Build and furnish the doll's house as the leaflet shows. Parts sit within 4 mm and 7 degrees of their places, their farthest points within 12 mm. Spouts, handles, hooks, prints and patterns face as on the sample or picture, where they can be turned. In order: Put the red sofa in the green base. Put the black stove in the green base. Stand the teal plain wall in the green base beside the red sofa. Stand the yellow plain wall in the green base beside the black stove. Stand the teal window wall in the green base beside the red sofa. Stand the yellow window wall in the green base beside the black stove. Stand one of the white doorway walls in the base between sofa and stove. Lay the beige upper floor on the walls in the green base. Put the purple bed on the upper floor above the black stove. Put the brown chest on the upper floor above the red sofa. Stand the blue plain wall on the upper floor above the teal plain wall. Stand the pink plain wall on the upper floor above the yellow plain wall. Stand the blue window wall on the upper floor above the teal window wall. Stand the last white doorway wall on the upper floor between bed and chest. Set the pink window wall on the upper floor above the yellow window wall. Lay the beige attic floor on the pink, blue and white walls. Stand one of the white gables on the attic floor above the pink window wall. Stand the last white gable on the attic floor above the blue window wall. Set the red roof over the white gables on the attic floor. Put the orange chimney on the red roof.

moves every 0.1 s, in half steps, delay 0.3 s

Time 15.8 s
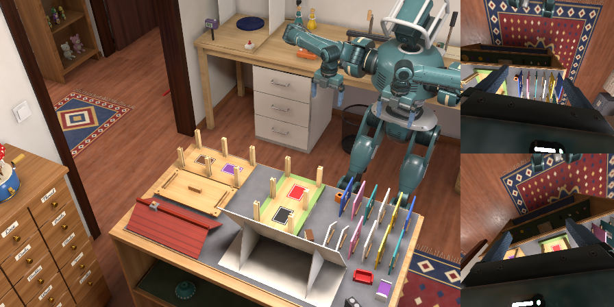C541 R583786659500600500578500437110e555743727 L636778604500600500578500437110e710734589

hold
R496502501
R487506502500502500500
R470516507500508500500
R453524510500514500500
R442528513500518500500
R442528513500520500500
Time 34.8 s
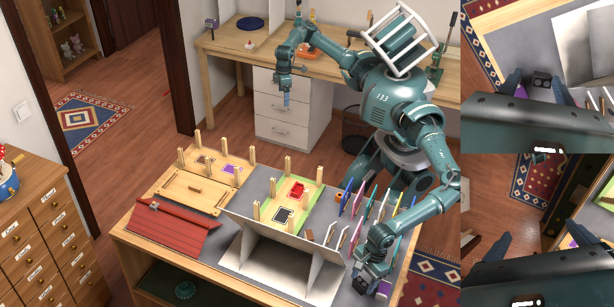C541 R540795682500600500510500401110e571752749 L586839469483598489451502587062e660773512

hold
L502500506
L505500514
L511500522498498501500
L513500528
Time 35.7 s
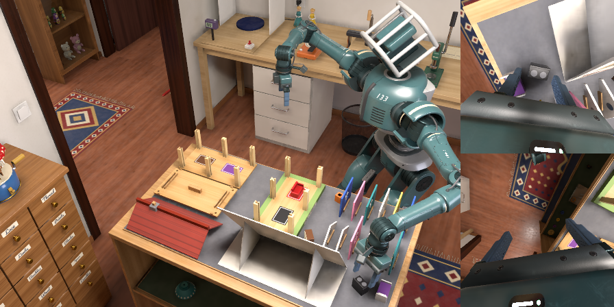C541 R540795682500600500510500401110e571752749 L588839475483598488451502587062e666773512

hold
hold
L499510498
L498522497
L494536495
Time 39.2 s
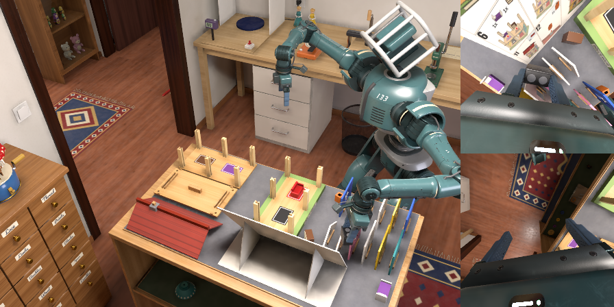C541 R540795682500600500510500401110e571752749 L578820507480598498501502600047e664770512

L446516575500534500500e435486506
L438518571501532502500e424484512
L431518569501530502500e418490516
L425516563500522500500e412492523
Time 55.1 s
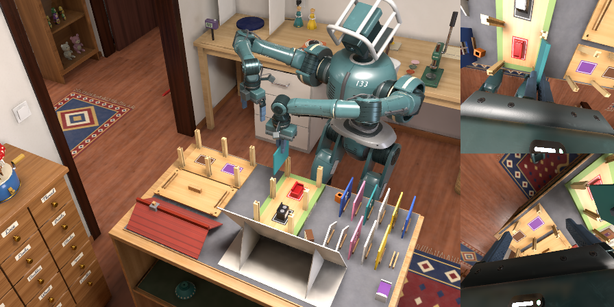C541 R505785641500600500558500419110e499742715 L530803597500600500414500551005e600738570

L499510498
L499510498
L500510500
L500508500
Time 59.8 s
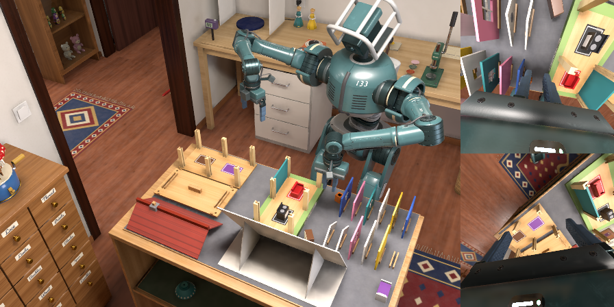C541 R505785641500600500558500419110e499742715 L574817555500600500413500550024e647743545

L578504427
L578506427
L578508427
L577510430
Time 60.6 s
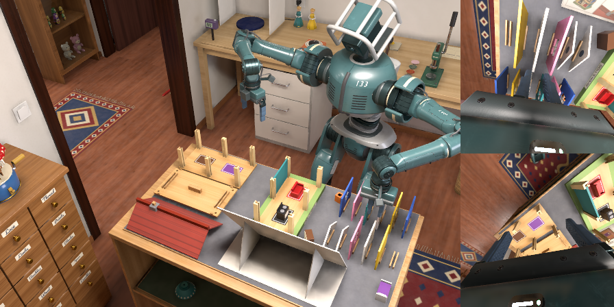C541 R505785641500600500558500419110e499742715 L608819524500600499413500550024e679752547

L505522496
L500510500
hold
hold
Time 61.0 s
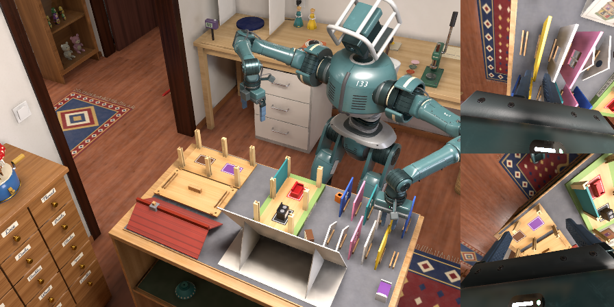C541 R505785641500600500558500419110e499742715 L617825516501600500413501550024e683754548

L500512500
L500526500e498516497
L500542500e494522495
L500550500
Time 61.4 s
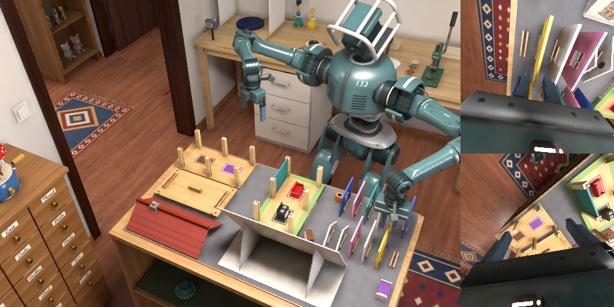C541 R505785641500600500558500419110e499742715 L617826516501600499413501550024e683755548

L500542500
L502526499
L502512499
hold
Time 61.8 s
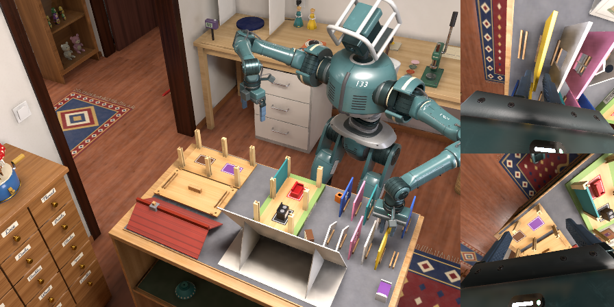C541 R505785641500600500558500419110e499742715 L617834516501600499413501550024e682758547

hold
L500500500500500500476
hold
hold
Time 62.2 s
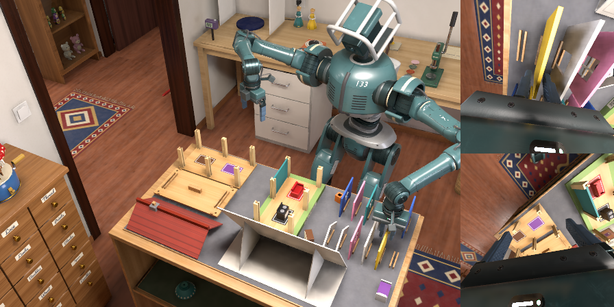C541 R505785641500600500558500419110e499742715 L617838516501600499413501550024e681759547

hold
hold
hold
L500498500
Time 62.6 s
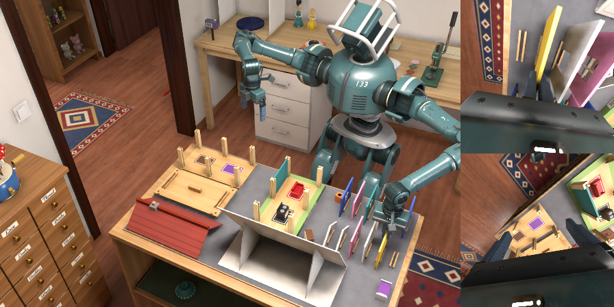C541 R505785641500600500558500419110e499742715 L617838516501600499413501550006e681759547

L500486500
L498472501
L498454501
L497436502
L490416507
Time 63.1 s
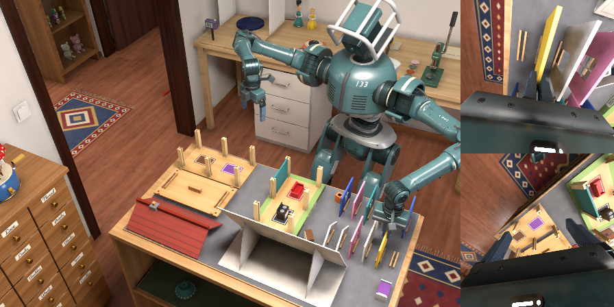C541 R505785641500600500558500419110e499742715 L617836516501600499413501550005e682759547

L481404514500502500500
L468404521e482464499
L454412529
L437428537
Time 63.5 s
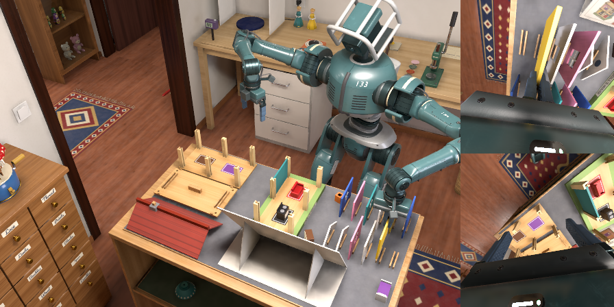C541 R505785641500600500558500419110e499742715 L615821517500600499413501550005e683756548

L423446545
L415464550
L412480553
L408490554e420470497
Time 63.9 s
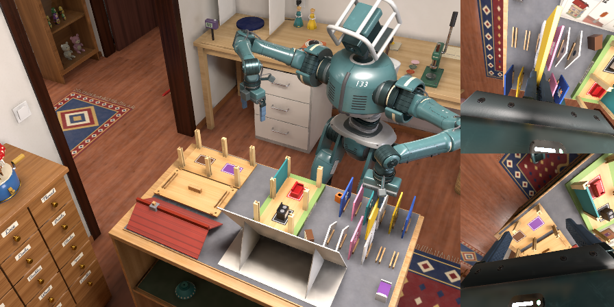C541 R505785641500600500558500419110e499742715 L604803524501600499414501550005e677748547

L408494554
L409494552
L408494554
L408494554
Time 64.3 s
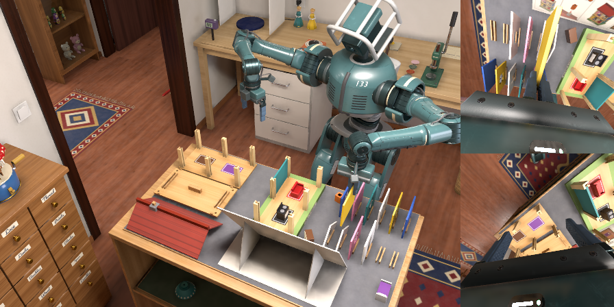C541 R505785641500600500558500419110e499742715 L584799535501600499414501550005e661742545

L408494554
L409494552
L409494552
L408494554
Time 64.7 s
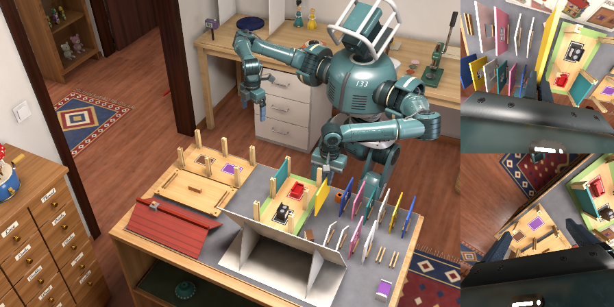C541 R505785641500600500558500419110e499742715 L564798547500600499414501550005e642739547

L408494554
L408496554
L409500552
L414504549
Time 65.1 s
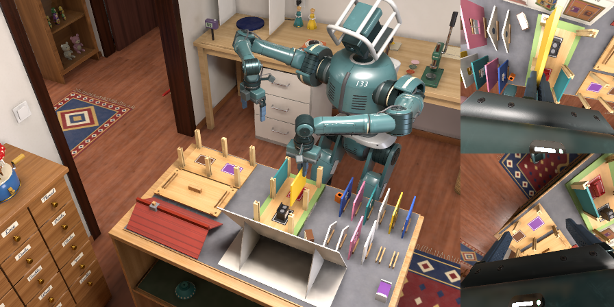C541 R505785641500600500558500419110e499742715 L543797559500600499414501550005e621738554

L422508543
L442514533
L461522521
L480524510
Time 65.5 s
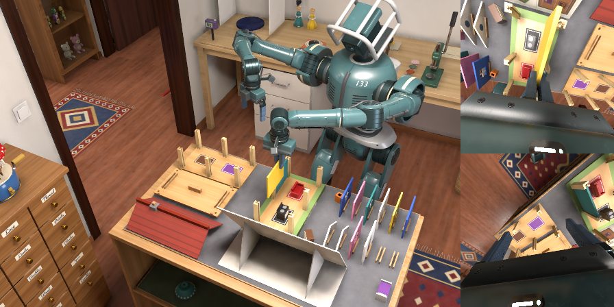C541 R505785641500600500558500419110e499742715 L524797570500600499413501550005e602742567

L492522503
L499512498
hold
hold
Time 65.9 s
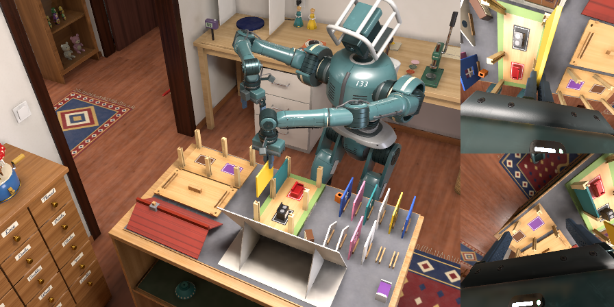C541 R505785641500600500558500419110e499742715 L517802574500600499413501550005e592746576

L500500500
hold
L500502500
L500506500
L500508500
L499508498
L499510498
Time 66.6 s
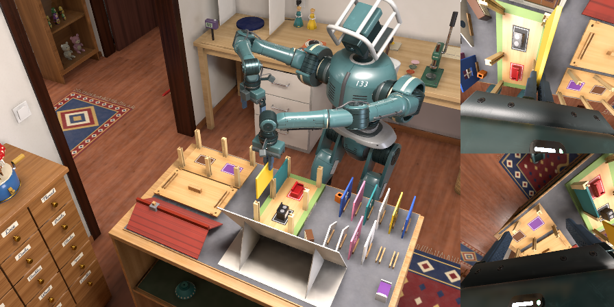C541 R505785641500600500558500419110e499742715 L517803574500600499414500550005e592747575

L500510500
L500510500
L500510500
L500510500
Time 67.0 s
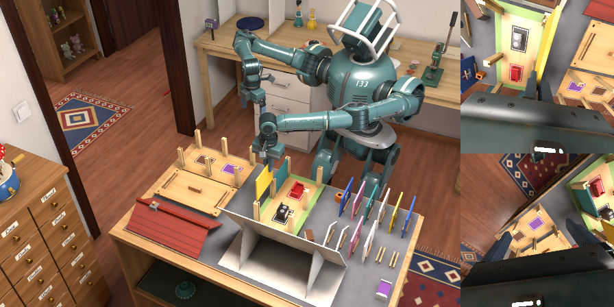C541 R505785641500600500558500419110e499742715 L517805574500600499414500550005e592748575

hold
L500502500
hold
hold
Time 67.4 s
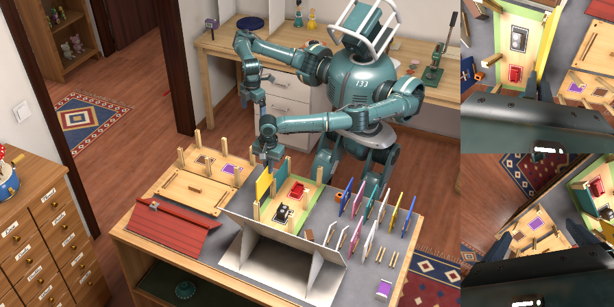C541 R505785641500600500558500419110e499742715 L517807574500600499414500550005e592749575

L499510498
L499524498
L500544500
L500558500
L500568500
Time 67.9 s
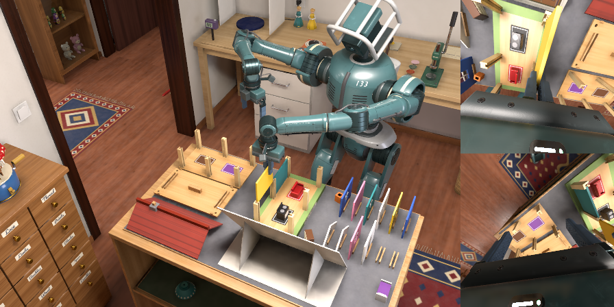C541 R505785641500600500558500419110e499742715 L517809574500600499414500550005e592750575

L500570500
L500564500e494528502
L499552498e494522505
L499534498
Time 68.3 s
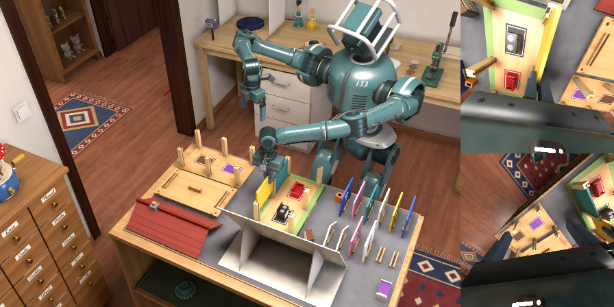C541 R505785641500600500558500419110e499742715 L517822574500600499414500550005e592756574

L500520500
L500508500
hold
hold
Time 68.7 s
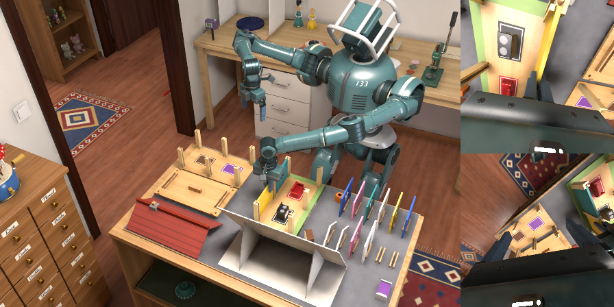C541 R505785641500600500558500419110e499742715 L517832574500600499414500550005e591761574

L500502500500500500519
hold
hold
hold
hold
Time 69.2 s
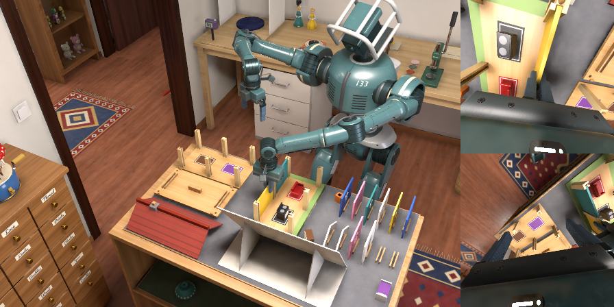C541 R505785641500600500558500419110e499742715 L517833574500600499414500550010e591762574

hold
L500492500
L500480500
L500462500
L502444499
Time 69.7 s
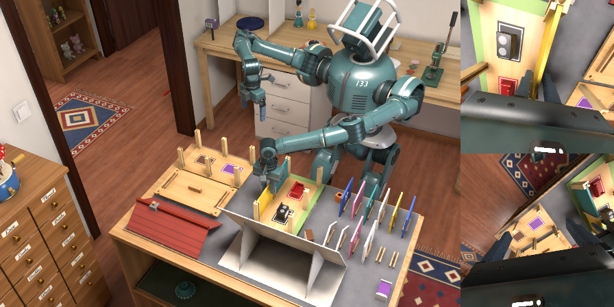C541 R505785641500600500558500419110e499742715 L517833574500600499414500550024e591762574

L516440498
L544452495
L573468488
L595480484
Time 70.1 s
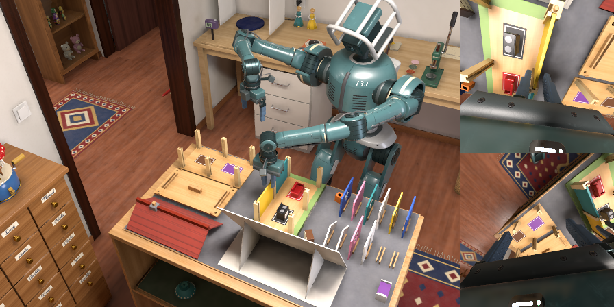C541 R505785641500600500558500419110e499742715 L517823574500600499414500550024e591757574

L606490481
L607498483
L610504483
L610504483e595480460
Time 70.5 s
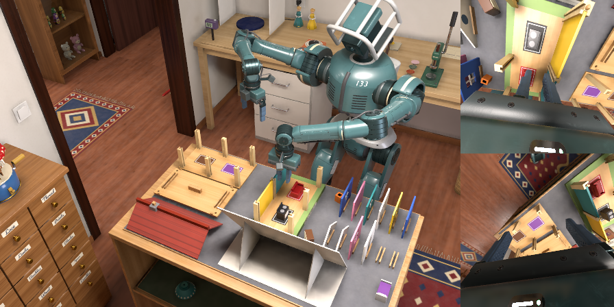C541 R505785641500600500558500419110e499742715 L534817571499600499414500550024e605748561

L610502483
L608502482500500497500
L611504482
L610504483
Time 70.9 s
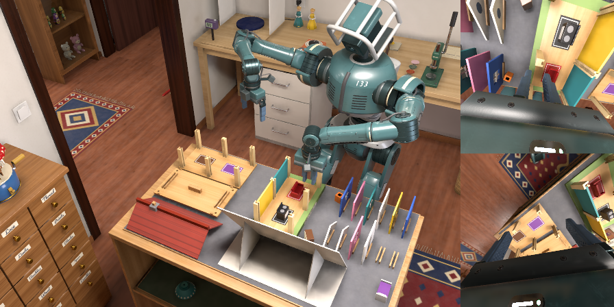C541 R505785641500600500558500419110e499742715 L557817567499600499414500550024e626743550

L608504484
L607504483
L607506483e615514507
L605512484
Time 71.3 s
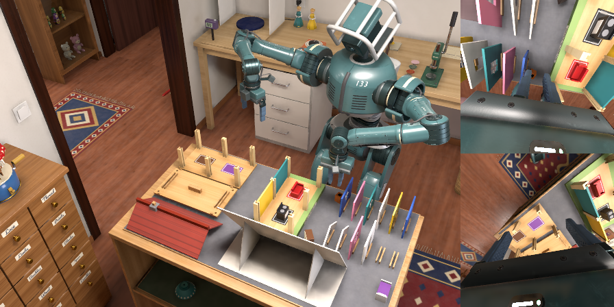C541 R505785641500600500558500419110e499742715 L581817564500600499414500550024e649742545

L594520485
L576528488
L551532492e552540513
L522532496e525528504
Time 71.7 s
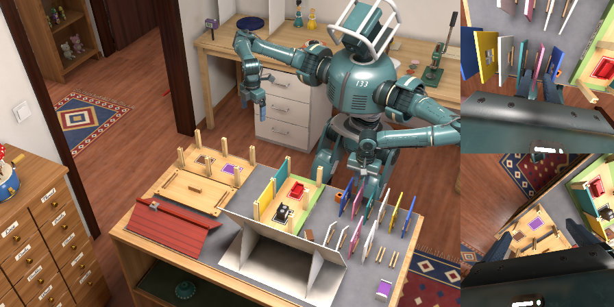C541 R505785641500600500558500419110e499742715 L604819560500600499414500550024e674746546

L506524498e502516499
hold
hold
hold
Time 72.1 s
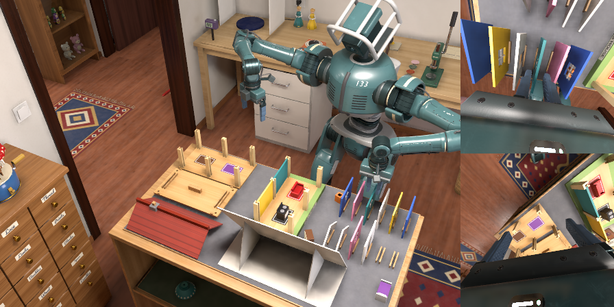C541 R505785641500600500558500419110e499742715 L613825559500600500414500551024e686754549

L500512500
L500528500500498500500
L500542500
L500550500
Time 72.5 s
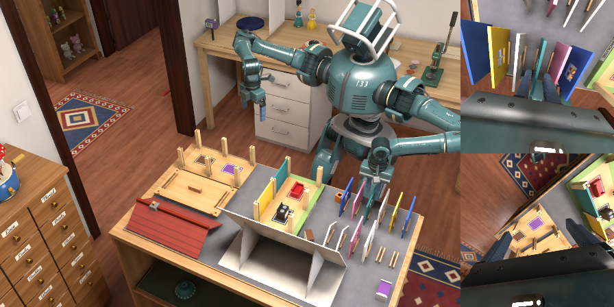C541 R505785641500600500558500419110e499742715 L613826559500600499414501550024e686755549

L500542500
L500526500e500516497
L500512500
hold
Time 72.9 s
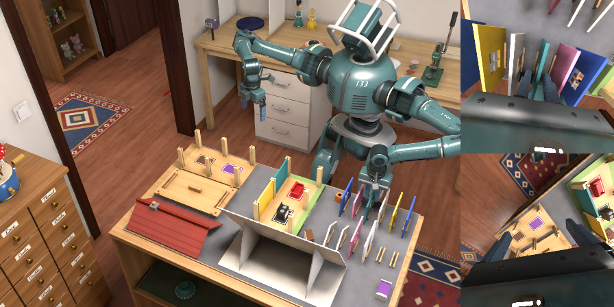C541 R505785641500600500558500419110e499742715 L613836559501600500413501550024e684757548

hold
L500500500500500500476
hold
hold
hold
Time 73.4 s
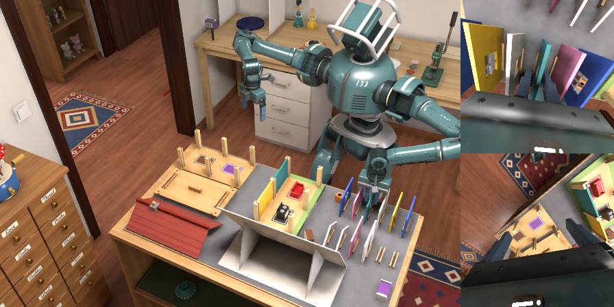C541 R505785641500600500558500419110e499742715 L613838559501600500413501550024e684760548

hold
hold
L500498500
L500488500
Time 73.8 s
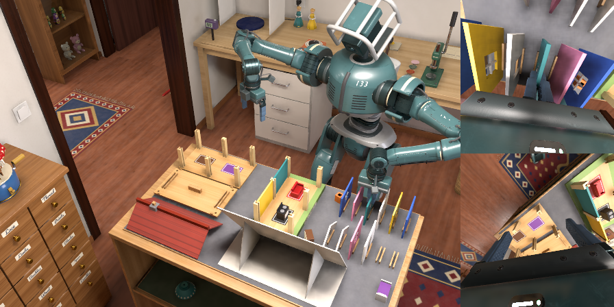C541 R505785641500600500558500419110e499742715 L613838559501600500413501550005e684760548

L500474500
L498456501500502500500
L498438501500506500500
L496420505500514500500
L492412509500522500500
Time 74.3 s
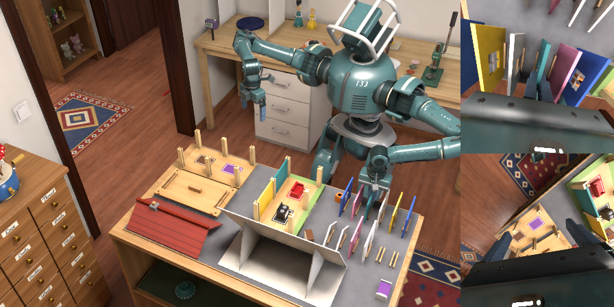C541 R505785641500600500558500419110e499742715 L613834559500600499413501550005e685759548

L488418511500530500500
L484430512500534500500e484468499
L479440516500536500500
L474448519502536499500
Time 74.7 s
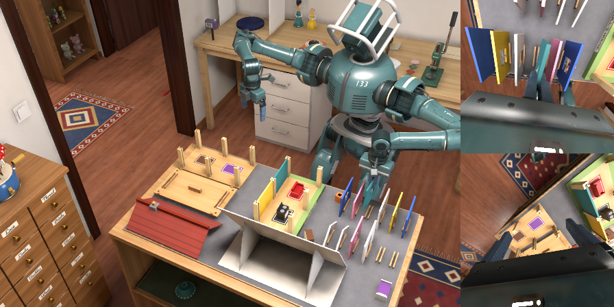C541 R505785641500600500558500419110e499742715 L612817560500600499420500560005e686755549

L466456525502536499500
L461464529500536500500
L457476532500536500500
L453486535500534500500
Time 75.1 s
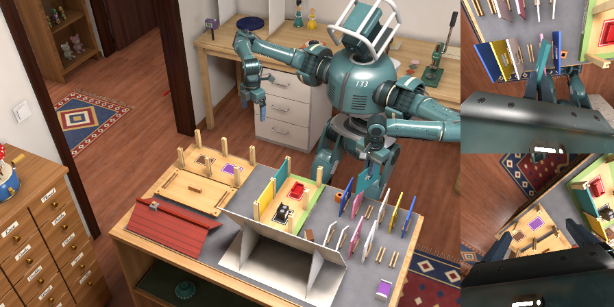C541 R505785641500600500558500419110e499742715 L607804564500600500439501580005e682749548

L452492536501534502500
L450494537501536502500
L450494537500536500500e436476501
L450494537500534500500
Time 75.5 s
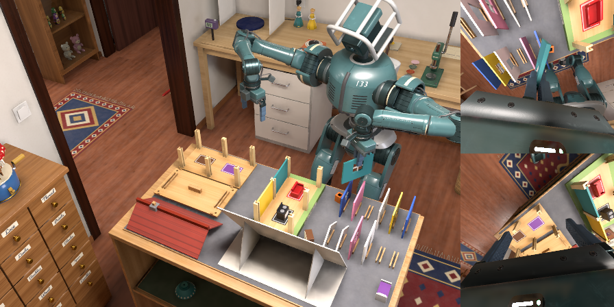C541 R505785641500600500558500419110e499742715 L597799571501600499463501593005e670743546

L452496536500534500500
L452496536501536502500
L450494537501536502500
L450494537500536500500
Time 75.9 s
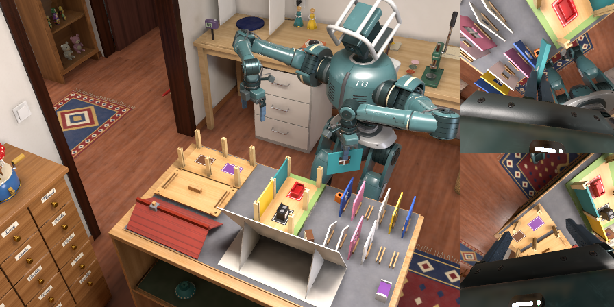C541 R505785641500600500558500419110e499742715 L586798579501600500489501599005e655738546

L450496537500536500500
L450496537501534502500
L447496539501534502500e438492521
L444496542498534501500
